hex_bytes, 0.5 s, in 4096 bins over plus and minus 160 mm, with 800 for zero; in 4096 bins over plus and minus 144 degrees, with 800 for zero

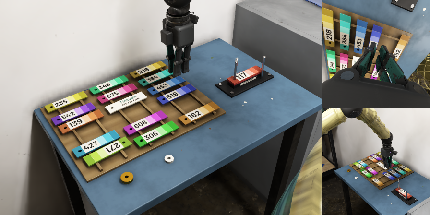R 31 595 903, 1 100 -1, 55 -1 -83, 12. Base. Camera 1500, -2 64 77, 100 3 0

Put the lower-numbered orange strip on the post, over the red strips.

2386C08B0800800800E39800800800
